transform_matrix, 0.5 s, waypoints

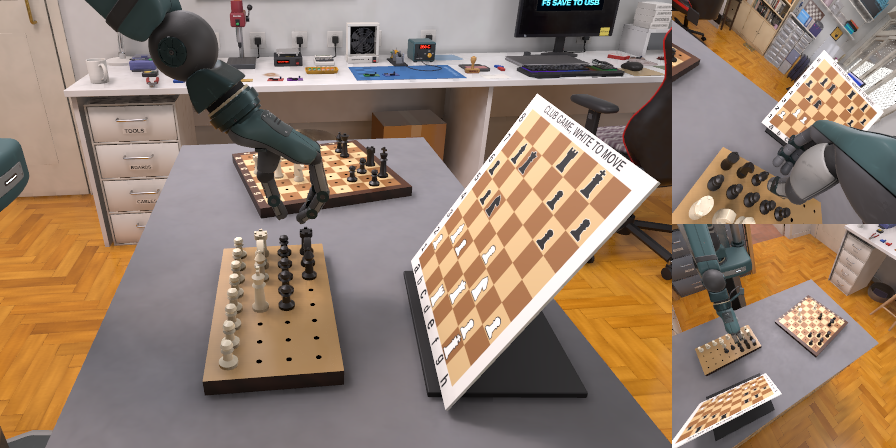R 611 -34 969, 0 0 -100, 100 -9 0, 13, tips 15 33 124, 24 61 125, 6 60 125. Camera 675 -660 1274, -1 89 -46, 100 1 0
matrix: 0.092 0.996 0.001 0.611 0.996 -0.092 0.002 -0.034 0.002 0.001 -1.000 0.969; gripper: 0.013; thumb: 0.015 0.033 0.124; index: 0.024 0.061 0.125; middle: 0.006 0.060 0.125

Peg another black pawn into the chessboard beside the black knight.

matrix: 0.172 0.985 0.002 0.601 0.985 -0.172 0.002 -0.079 0.002 0.002 -1.000 0.954; index: 0.024 0.062 0.125
